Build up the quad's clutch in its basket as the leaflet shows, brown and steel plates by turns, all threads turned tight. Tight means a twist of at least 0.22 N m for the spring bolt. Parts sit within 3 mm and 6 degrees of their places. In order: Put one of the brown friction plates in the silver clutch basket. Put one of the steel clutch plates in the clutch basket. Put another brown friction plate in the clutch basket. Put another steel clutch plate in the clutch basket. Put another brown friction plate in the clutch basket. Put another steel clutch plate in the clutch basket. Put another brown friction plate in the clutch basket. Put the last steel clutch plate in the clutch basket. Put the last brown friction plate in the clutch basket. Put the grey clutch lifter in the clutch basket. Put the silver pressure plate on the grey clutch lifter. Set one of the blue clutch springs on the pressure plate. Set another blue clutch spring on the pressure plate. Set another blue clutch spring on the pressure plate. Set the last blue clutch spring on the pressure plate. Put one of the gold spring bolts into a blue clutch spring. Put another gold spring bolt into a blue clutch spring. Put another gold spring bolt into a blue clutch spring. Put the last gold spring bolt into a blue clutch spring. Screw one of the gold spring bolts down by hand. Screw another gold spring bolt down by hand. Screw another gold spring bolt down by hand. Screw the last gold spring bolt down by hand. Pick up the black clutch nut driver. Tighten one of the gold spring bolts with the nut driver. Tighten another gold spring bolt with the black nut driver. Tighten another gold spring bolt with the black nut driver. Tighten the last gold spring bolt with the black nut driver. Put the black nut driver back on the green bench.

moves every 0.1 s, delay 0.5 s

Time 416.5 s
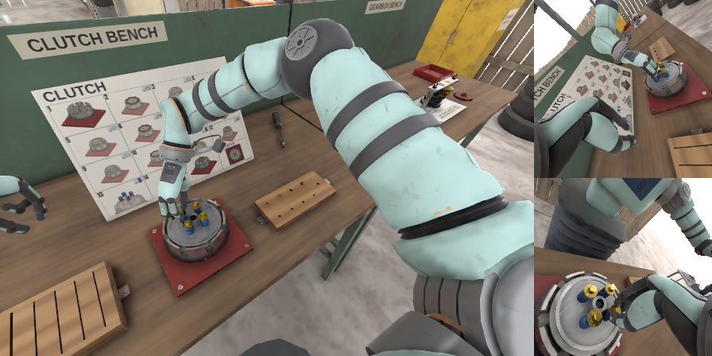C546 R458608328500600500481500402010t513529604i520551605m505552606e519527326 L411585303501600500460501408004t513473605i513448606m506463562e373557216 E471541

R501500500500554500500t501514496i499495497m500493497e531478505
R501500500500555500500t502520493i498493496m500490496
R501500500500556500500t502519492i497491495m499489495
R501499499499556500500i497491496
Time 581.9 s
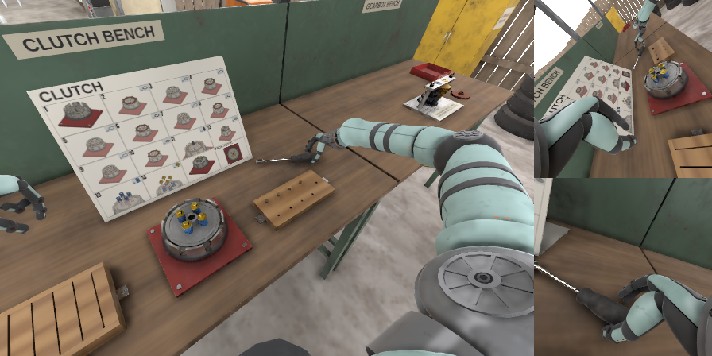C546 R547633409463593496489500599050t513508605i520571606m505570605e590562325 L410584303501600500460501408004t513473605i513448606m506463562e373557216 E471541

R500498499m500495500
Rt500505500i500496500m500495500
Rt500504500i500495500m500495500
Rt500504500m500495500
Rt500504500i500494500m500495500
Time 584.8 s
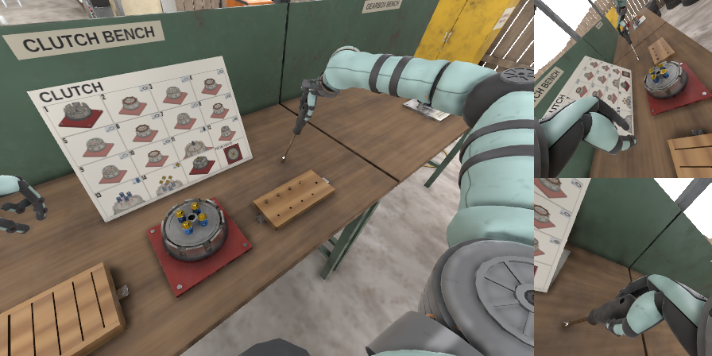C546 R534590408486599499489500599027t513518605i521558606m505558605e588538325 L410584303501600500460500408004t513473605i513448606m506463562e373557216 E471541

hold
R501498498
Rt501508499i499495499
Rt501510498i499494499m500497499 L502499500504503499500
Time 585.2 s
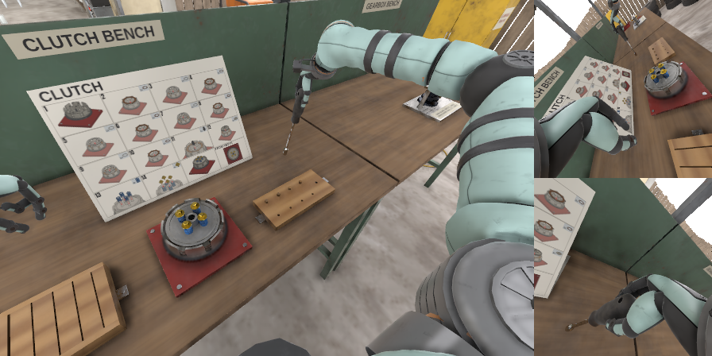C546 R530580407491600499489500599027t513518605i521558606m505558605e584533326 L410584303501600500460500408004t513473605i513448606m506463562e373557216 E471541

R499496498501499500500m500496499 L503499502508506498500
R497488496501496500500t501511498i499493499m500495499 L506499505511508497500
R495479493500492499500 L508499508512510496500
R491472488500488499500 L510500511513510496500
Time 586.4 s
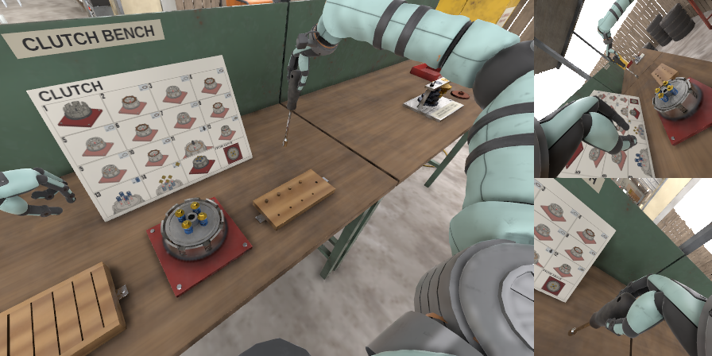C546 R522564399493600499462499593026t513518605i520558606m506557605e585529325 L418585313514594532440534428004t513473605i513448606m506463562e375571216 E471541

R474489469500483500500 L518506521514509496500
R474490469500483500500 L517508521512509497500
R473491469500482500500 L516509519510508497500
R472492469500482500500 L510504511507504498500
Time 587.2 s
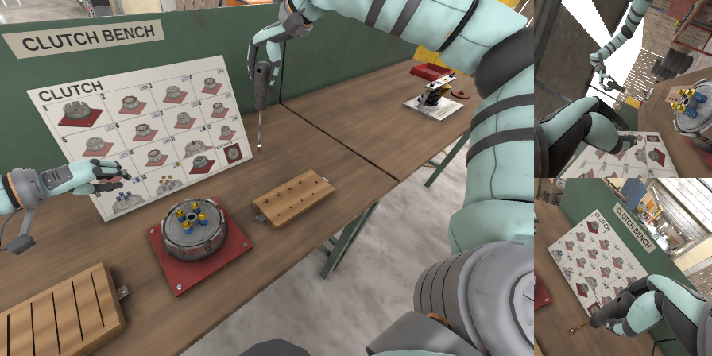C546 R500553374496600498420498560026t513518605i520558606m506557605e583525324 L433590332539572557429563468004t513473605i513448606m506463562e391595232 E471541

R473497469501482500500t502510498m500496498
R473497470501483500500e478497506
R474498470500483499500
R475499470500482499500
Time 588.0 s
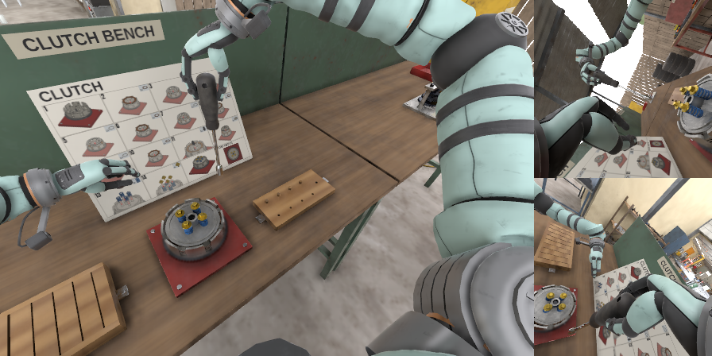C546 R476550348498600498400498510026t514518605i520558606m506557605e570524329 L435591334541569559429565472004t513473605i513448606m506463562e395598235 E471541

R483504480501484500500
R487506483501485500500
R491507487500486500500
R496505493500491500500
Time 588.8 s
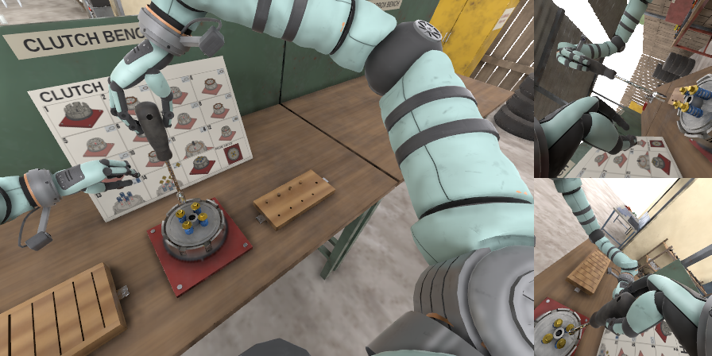C546 R458554328500600500409500459026t514518605i520558606m506557605e549528333 L435591334541569559429565472004t513473605i513448606m506463562e395598235 E471541

hold
hold
hold
hold
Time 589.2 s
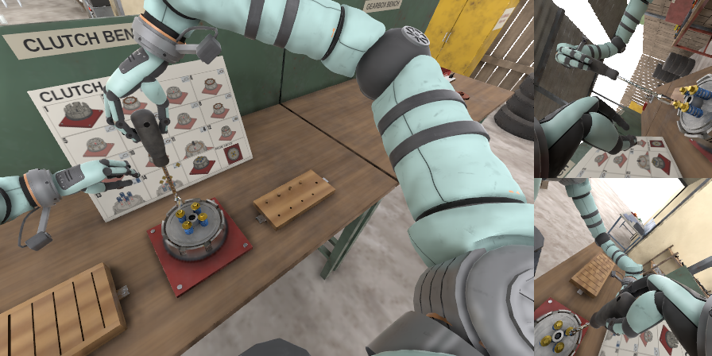C546 R457555327500600500411500454026t514518605i520558606m506557605e547530334 L435591334541569559429565472004t513473605i513448606m506463562e395598235 E471541

R502499500 L500498499
Rt500511498i498493498
hold
hold
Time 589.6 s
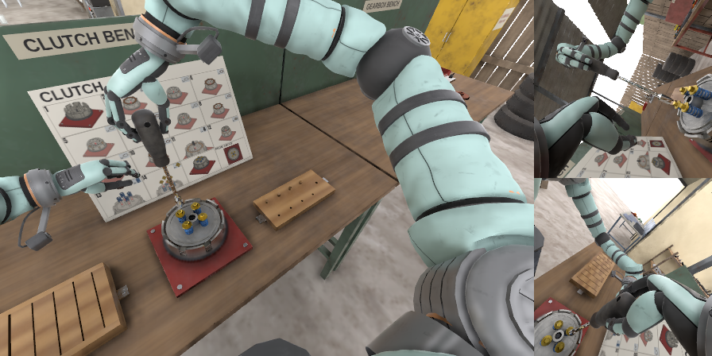C546 R457556327500600500411500454026t514518605i520558606m506557605e547530334 L435591334541569559429565472004t513473605i513448606m506463562e395598235 E471541

hold
hold
hold
R498501496
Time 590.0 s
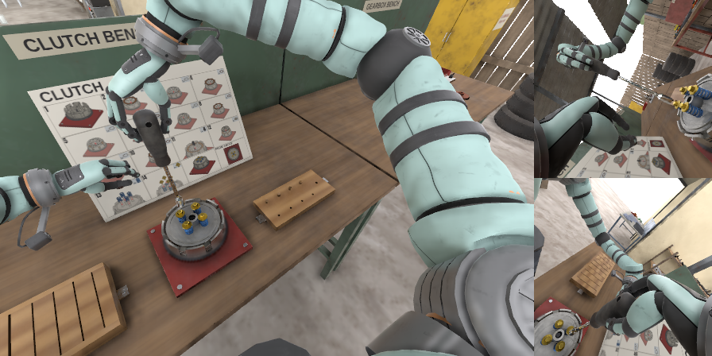C546 R457556328500600500411500454026t514518605i520557606m506557605e547530334 L435591334541569559429565472004t513473605i513448606m506463562e395598235 E471541

R495504495
R496504496
R499502498
R501501499
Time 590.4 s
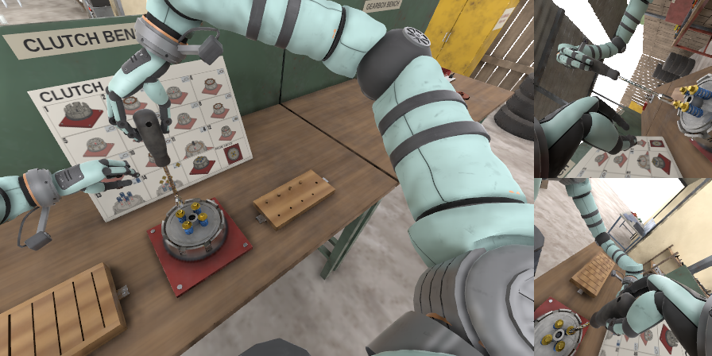C546 R457556328500600500411500454026t514518605i519557606m506557605e547530334 L435591334541569559429565472004t513473605i513448606m506463562e395598235 E471541

hold
hold
hold
hold
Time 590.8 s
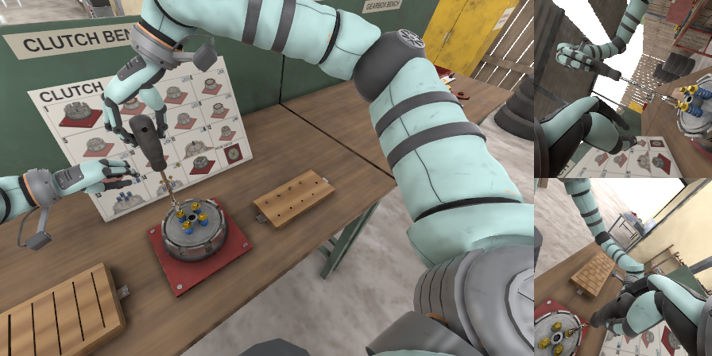C546 R456558327500600500411500454026t514518605i519557606m506557605e546531334 L435591334541569559429565472004t513473605i513448606m506463562e395598235 E471541

R500500499
R500502500
R501503500
R501502499t499510498
R501501499
R501501499
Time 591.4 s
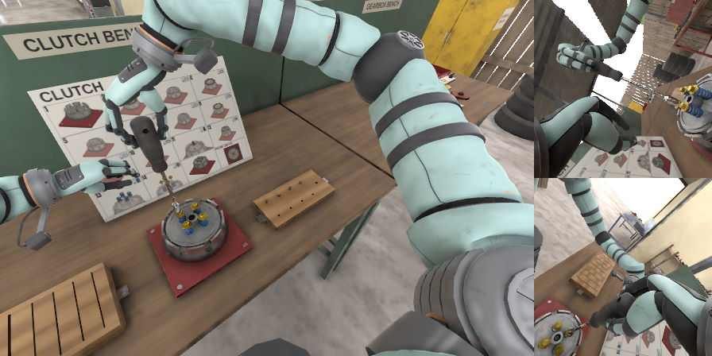C546 R456558327500600500411500454026t514518605i519557606m506557605e546531334 L435591334541569559429565472004t513473605i513448606m506463562e395598235 E471541

R503501500
R504501502500501500500 L500499499
R503501502500503500500
R502501500500507500500
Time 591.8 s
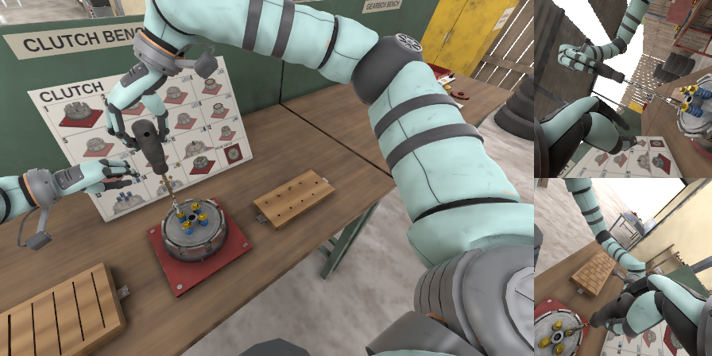C546 R456560327500600500411500454026t513518605i519557606m506557605e546532334 L435591334541569559429565472004t513473605i513448606m506463562e395598235 E471541

R501501500500510500500t502511498i500495499
R501501500500512500500e506493498
R501501499500513500500
R502501500500513500500
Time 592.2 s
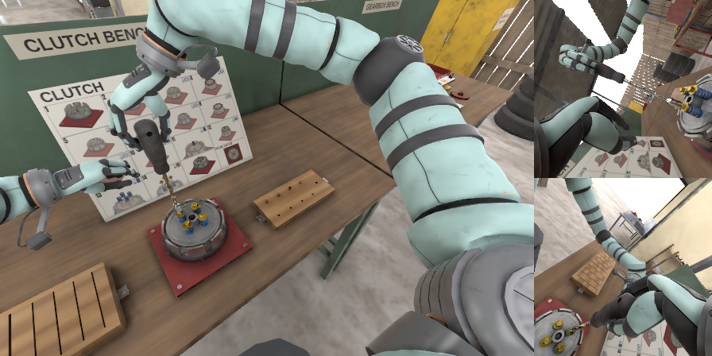C546 R456560328500600500411500455026t512518605i519557605m506556604e547532335 L435591334541569559429565473004t513473605i513448606m506463562e395598235 E471541

R501500500500513500500
R501501500500513500500
R501501499500511500500
R501500499500508500500
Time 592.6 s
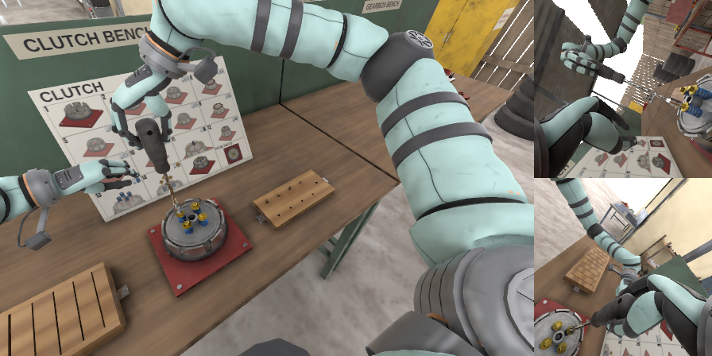C546 R456560328500600500405500468026t512518605i520557605m506557604e549530334 L435591334541569559429565472004t513473605i513448606m506463562e395598235 E471541

R501501500500505500500
hold
hold
R501500499500503500500
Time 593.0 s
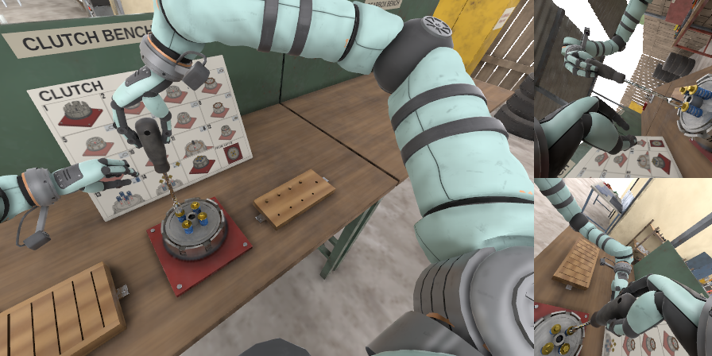C546 R457560328500600500401500487026t512518605i520557605m506557604e552526333 L435590334541569559429565473004t513473605i513448606m506463562e395597235 E471541

R501500499500507500500
R501501499500510499500t503511498i499494499
R501501500500512499500
R501501500501513500500
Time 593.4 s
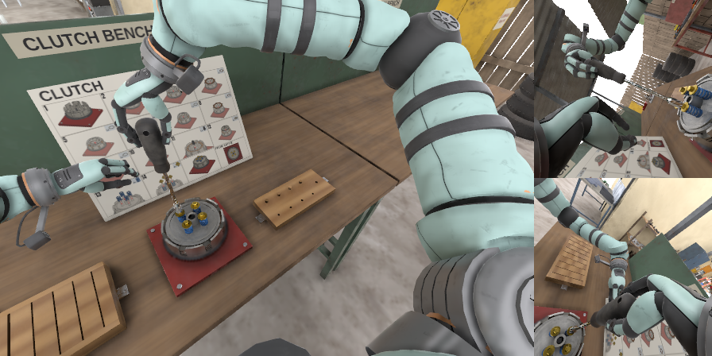C546 R457560328499600500400499495026t512518605i520557606m506557604e553525333 L435590334541569559429565472004t513473605i513448606m506463562e395597235 E471541

R502501500501514500500
R501498499500513500500
R501498498500512500500
R501498498500511500500
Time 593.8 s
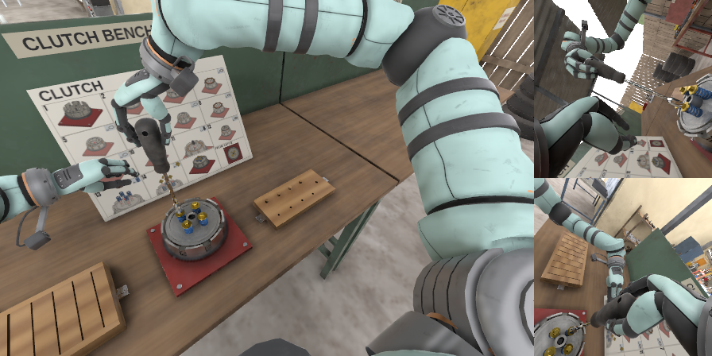C546 R457560328500600500400500504026t513518605i520557606m506556604e553523332 L435590334541569559429565472004t513473605i513448606m506463562e395597235 E471541

R501498499500508500500
R501498499500504500500
hold
hold
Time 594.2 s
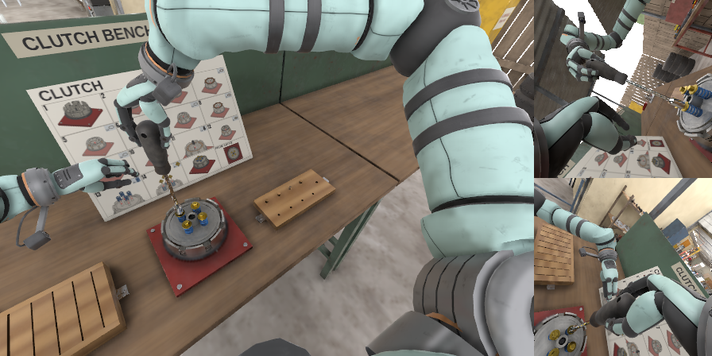C546 R457561328500600500403500524026t514518605i520557606m506556604e553519330 L435590334541569559429565472004t513473605i513448606m506463562e395597235 E471541

R501499499t503515497i498492498m500495499
Ri499492498m500494498
Rt501505499i500497499m500498499
Rt500499500i500501500m500501500
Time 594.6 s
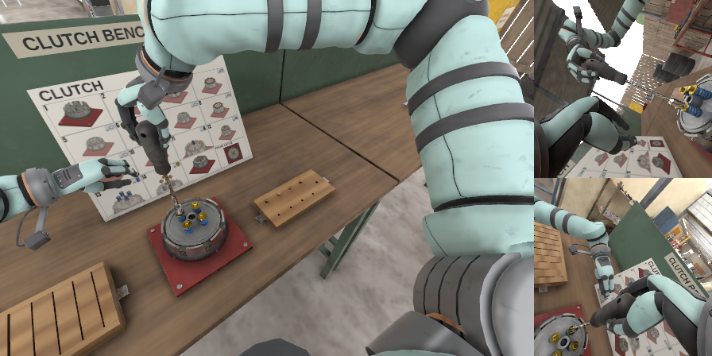C546 R457561328500600500406500535026t512518605i520557606m506557605e553517329 L435590334541569559429565472004t513473605i513448606m506463562e395597235 E471541

Rt500498500i500502500
R501499499t500498500i500502500m500502500
Rt501498500i500503500m500503500
Rt501495500i500507500m500506500
Rt501493500i500510500m500509501
Rt500495500
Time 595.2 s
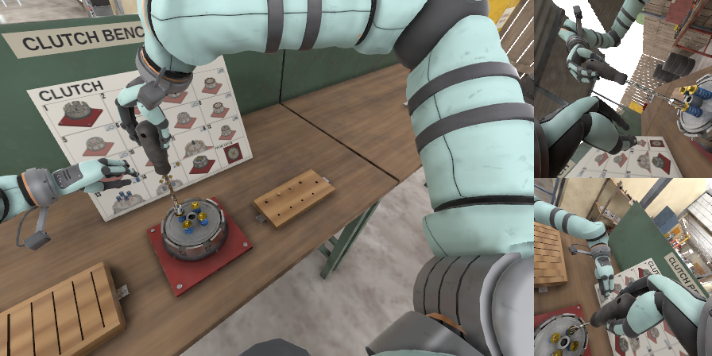C546 R457561328500600500406500535028t512517605i520558606m506557605e553517329 L435590334541569559429565472004t513473605i513448606m506463562e395597235 E471541

Ri500504499
hold
Rm499501500
hold
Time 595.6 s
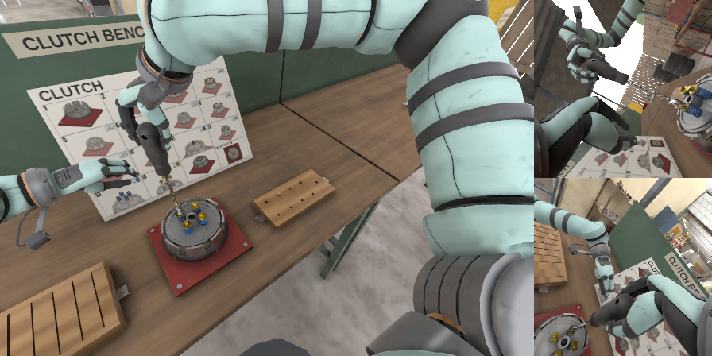C546 R457561328500600500406500535034t512514605i520562606m506561605e553517329 L435590334541569559429565472004t513473605i513448606m506463562e395597235 E471541

R501497497
R502496496t500503500i500497501m500497500
Rt500505500i500495501m500495500
Rt500505500i500495500m500494500
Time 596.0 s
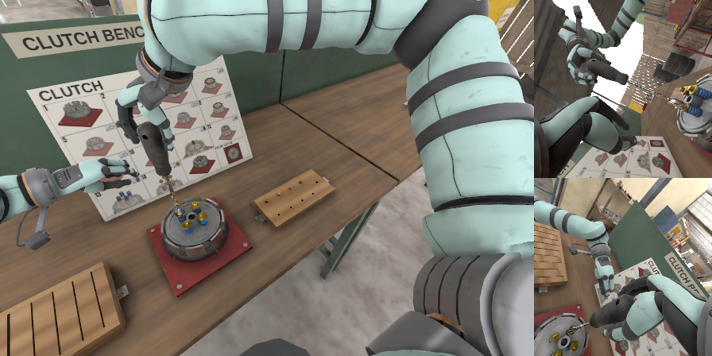C546 R457561328500600500406500535046t513510605i520569605m506568606e553517329 L435590334541569559429565472004t513473605i513448606m506463562e395597235 E471541

Rt500504500i500494500m500494500
Rt500504500i500494500m500494500
Rt500504500i500495500m500494500
Rt500504500i500494500m500494500
Rt500500499i500494500m500499500
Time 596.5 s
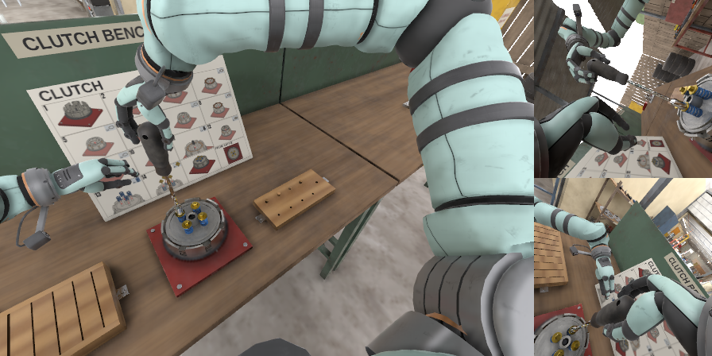C546 R457560327500600500406500535042t513511605i520567606m505566606e553516329 L435590334541569559429565472004t513473605i513448606m506463562e395597235 E471541

Ri500494500m500500499
Rt501508499i499497499m500495498
Rt502522495i498493497m500490496
Rt502523495i498492497m500490497
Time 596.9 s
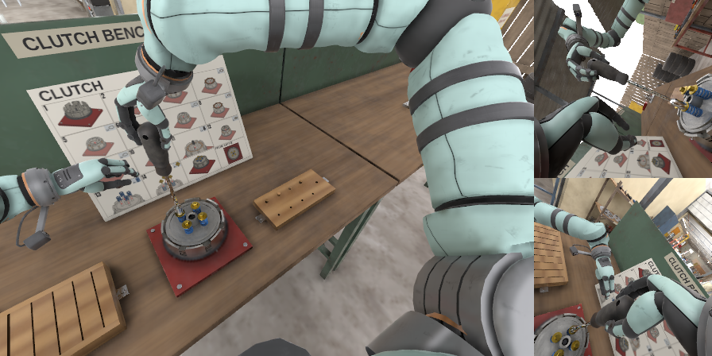C546 R457560327500600500406500535031t513516605i520560606m505559606e553516329 L435590334541569559429565472004t513473605i513448606m506463562e395597235 E471541

Rt502524493i498490496m500489496
Rt502525493i499488497m499488496
Ri499488496m499487495
Rt502525492
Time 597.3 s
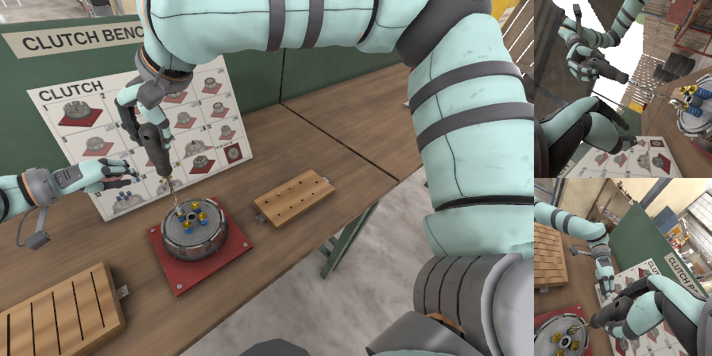C546 R457560327500600500406500535029t513515604i521556606m505557605e553516329 L435590334541569559429565472004t513473605i513448606m506463562e395597235 E471541

Rt503526492i498487496
R501498499500501500500t503527491m500487495
R501498499500505500500t503528491
R501499499500508500500t503528490i497486495m500486494
R500499499501512500500t504530489i497485495m500485493
R500499499501515500500t505533487i497484494m499483492
R501499499500516500500
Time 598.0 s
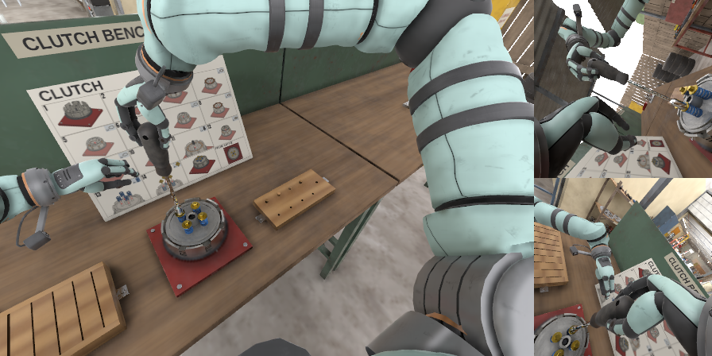C546 R457560327500600500406500535025t512518604i521556605m505556605e553516329 L435590334541569559429565472004t513473605i513448606m506463562e395597235 E471541

R501499499500516500500t508532487
R501500499500516500500i498485495
R501500499500515500500t511532487m500482492
R501500499500513500500e491489493
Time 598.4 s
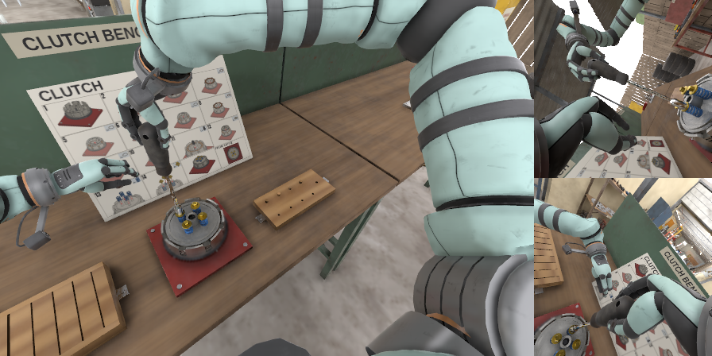C546 R457560327500600500411500546025t510518604i520556605m506557605e552514328 L435590334541569559429565472004t513473605i513448606m506463562e395597235 E471541

R501500499500511500500
Rt513533487
hold
R502500500500501500500t515533487
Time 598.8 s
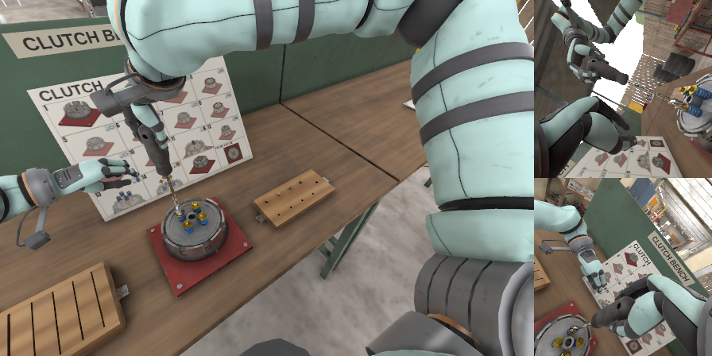C546 R457561327500600500425500566025t507519604i520555605m505557605e549509325 L435590334541569559429565472004t513473605i513448606m506463562e395597235 E471541

hold
R501500499t516533487m498481491
hold
hold
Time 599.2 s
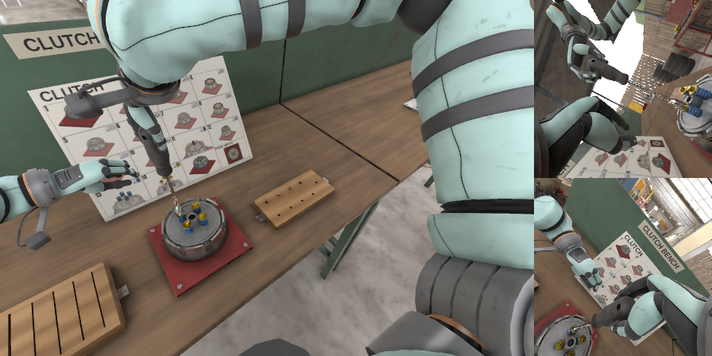C546 R457561328500600500435500576024t506519604i521554605m507557605e546506323 L435591334541569559430565473004t513473605i513448606m506463562e395597235 E471541

R501500499500503500500t516534486
R501500499500506500500
R501500499500508500500
R501500499500509500500t517534486i496485494
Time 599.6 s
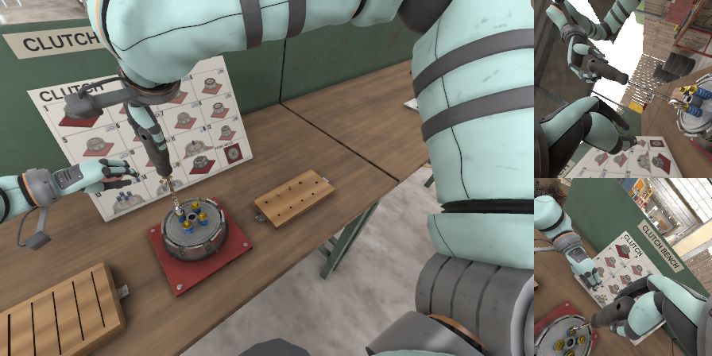C546 R457561328500600500435500576025t507519604i521554605m507557605e546506323 L435591334541569559429565472004t513473605i513448606m506463562e395597235 E471541

R501500499500509500500
R501500499500507500500
R501500499500504500500
hold
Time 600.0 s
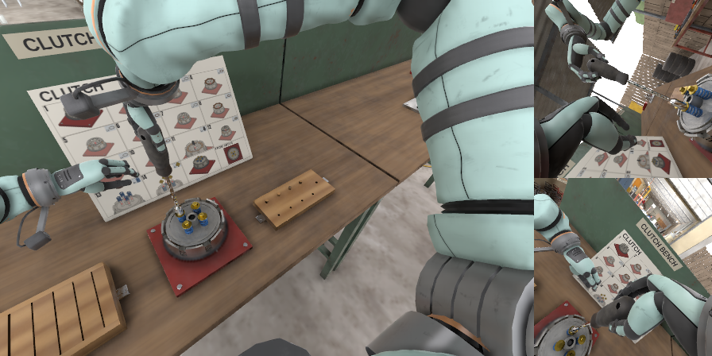C546 R457561328500600500438500578025t508518604i522555605m507557605e545505322 L435591334541569559429565472004t513473605i513448606m506463562e395597235 E471541

Rt517535485m497481491
hold
hold
R501500499500504500500
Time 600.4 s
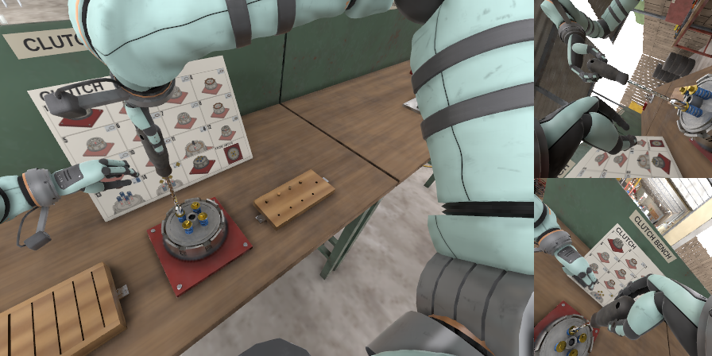C546 R457561328500600500447500585025t509518604i521555605m507557605e543503320 L435591334541569559429565472004t513473605i513448606m506463562e395597235 E471541

R501500499500507500500t511534486i498486495m500482492
R501500499500508500500
R502500499500509500500
R501499499500509500500t493518492i499492498m500489496
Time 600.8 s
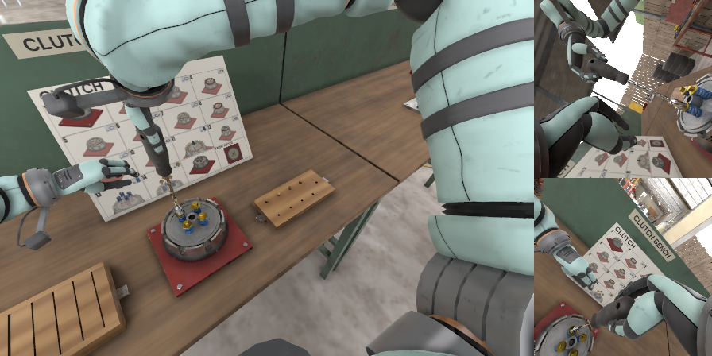C546 R457561328500600500447500585025t512518604i520554605m505557605e543503320 L435591334541569559429565472004t513473605i513448606m506463562e395597235 E471541

R501498499500507500500t490503500i499494499m500497501
Rt489497503i500496500m500501503
R501498499500501500500t490501501i499495499m500500502
Rt491505499i499494498m500498500
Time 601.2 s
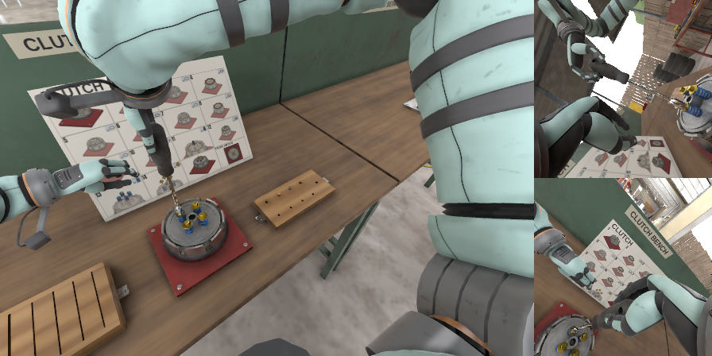C546 R457561328500600500453500588004t524532601i519546602m505550602e541501319 L435591334541569559429565472004t513473605i513448606m506463562e395597235 E471541

Rt490502501i500496499m500498501
Rt490498502i501497500m500500501
Rt492500501i500496499m500500501
Rt491493503i501503501m501507502
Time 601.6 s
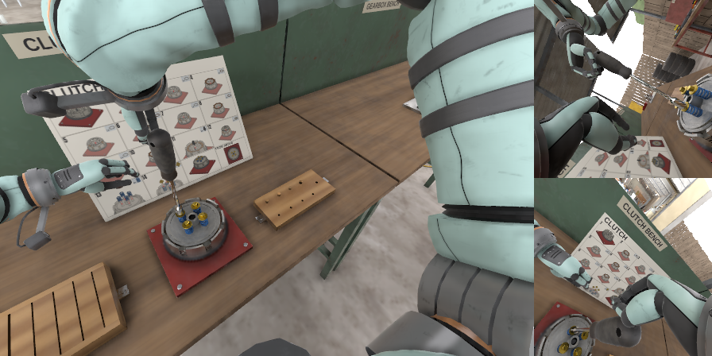C546 R457561327500600500462500593000t525543597i518543602m505540600e539500317 L435591334541569559430565472004t513473605i513448606m506463562e395597235 E471541

Rt491477506i502517503m501522505
Rt490465506i502528502m501531504
Rt491464503
Rt492469499i500518499m500518499
Rt492473497
